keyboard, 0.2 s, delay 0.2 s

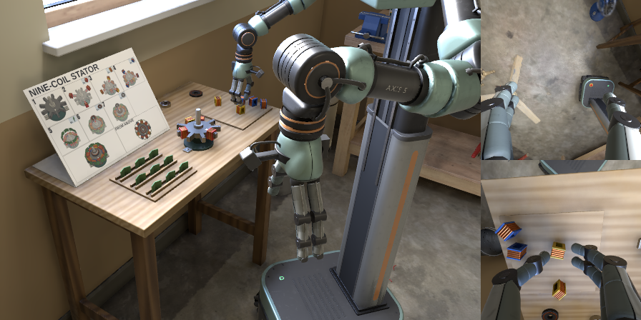R 34 764 1582, 0 100 0, -54 0 -84, 32, tips 0 -25 145, 12 24 147, -12 24 146. L 92 459 556, 0 100 0, -29 0 96, 126, tips 0 75 145, 12 -74 147, -12 -74 147. Base. Camera 835, 2 54 84, 100 -4 0

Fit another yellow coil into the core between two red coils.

R> f1
